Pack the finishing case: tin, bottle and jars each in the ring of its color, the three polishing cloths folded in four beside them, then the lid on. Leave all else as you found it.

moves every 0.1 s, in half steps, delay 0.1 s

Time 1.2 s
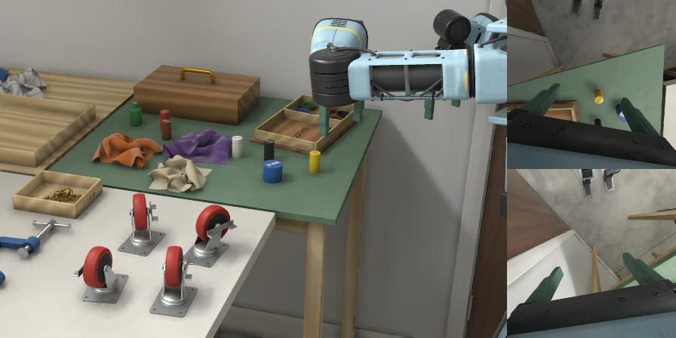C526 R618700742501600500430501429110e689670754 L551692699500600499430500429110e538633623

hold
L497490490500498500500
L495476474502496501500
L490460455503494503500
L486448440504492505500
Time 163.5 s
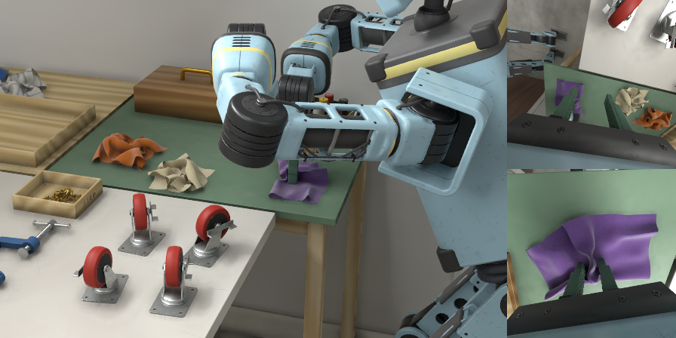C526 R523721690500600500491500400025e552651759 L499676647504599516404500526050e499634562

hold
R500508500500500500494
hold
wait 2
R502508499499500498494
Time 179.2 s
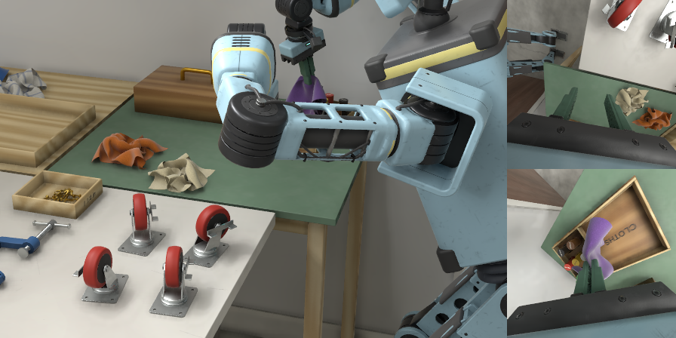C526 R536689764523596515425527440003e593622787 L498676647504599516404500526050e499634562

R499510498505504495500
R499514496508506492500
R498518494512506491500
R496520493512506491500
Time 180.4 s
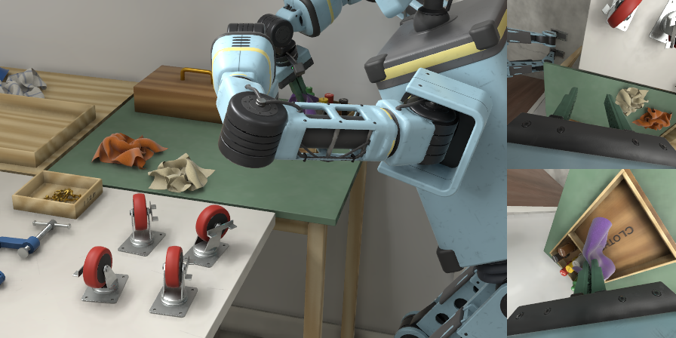C526 R532699759536590525426544449003e577624779 L498676647504599516404500526050e499634562

R485514490503500497500
R487516489503500497500
R487516489
R486516487501500498500
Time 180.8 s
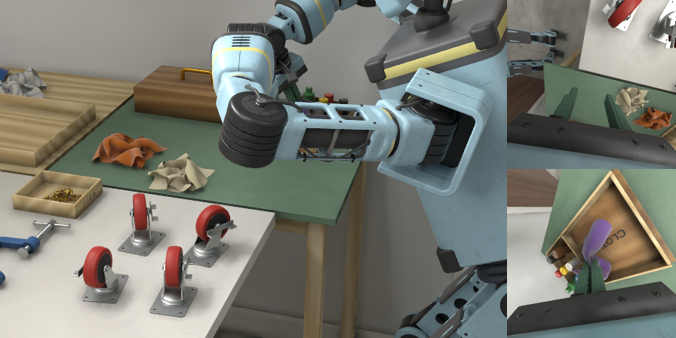C526 R528702756539588527427547450003e571626776 L498676647504599516404500526050e499634562

R485516490501500498500
R485518490501500498500
R487518489e479504483
R490514492502500499500
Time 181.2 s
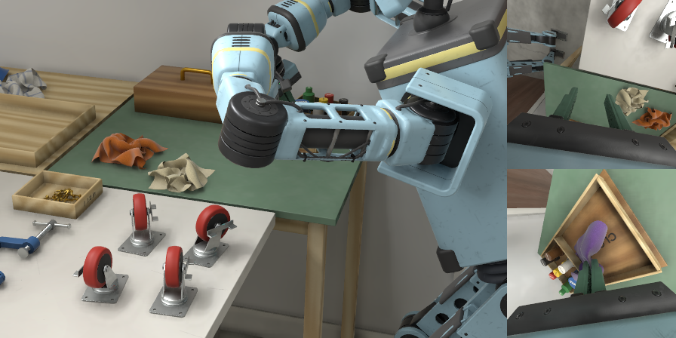C526 R525706754541587528428549451003e566629773 L498676647504599516404500526050e499634562

R493506496502500499500
R497504497
hold
hold
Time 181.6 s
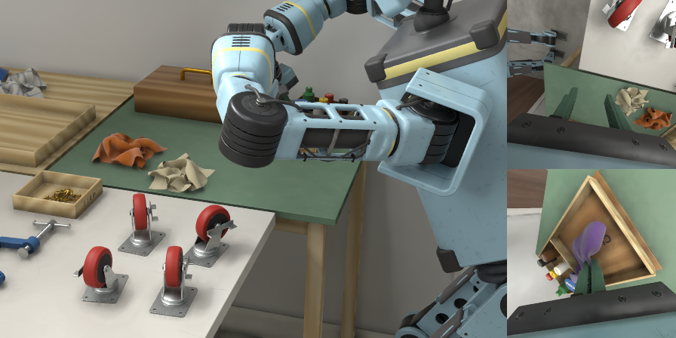C526 R524708753541587528428550451003e564629770 L498676648504599516404500526050e499634562

hold
R498504499
R495508495499498498500
R492512492
R491514490500496500500
R489516491
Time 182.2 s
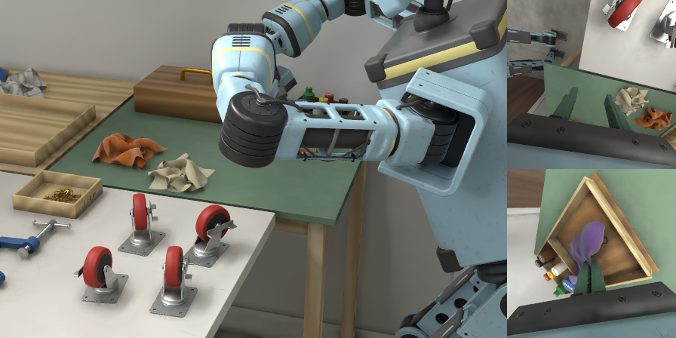C526 R523709752541586529429550450003e562630769 L498676647504599516404500526050e499634562

R489518491501496502500
R489518491500496500500
R491518490500496500500
R492518492500494500500
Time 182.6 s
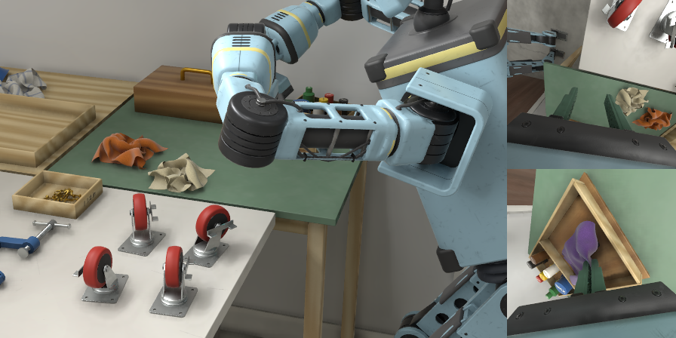C526 R520713750540587530431550448003e559633767 L498676647504599516404500526050e499634562

R492518494500494500500
R493516496500496500500
R495510497500496500500
R498504499
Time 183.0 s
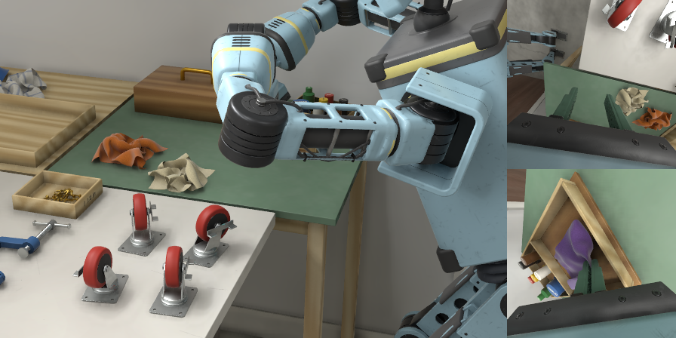C526 R519717748539587531433550446003e557635765 L498676647504599516404500526050e499634562

hold
hold
R500498500500500500514
R500498500500500500511
R500496500
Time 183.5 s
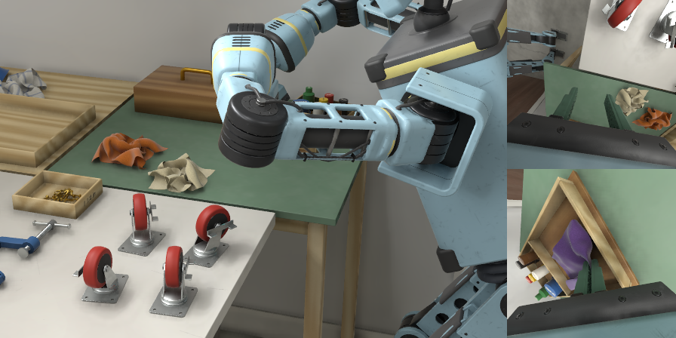C526 R518717748539587532433550445005e557636765 L498676647504599516404500526050e499634562

R500496500500500500506
R500496500
R500496500
hold
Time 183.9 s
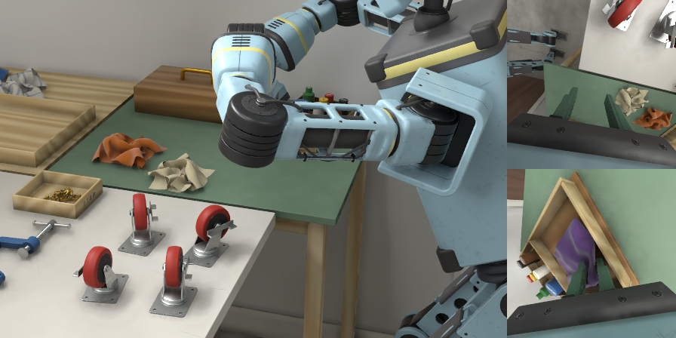C526 R518717748539587532433550445020e557635765 L498676647504599516404500526050e499634562

hold
hold
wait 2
R495488497500500500504
R490476492
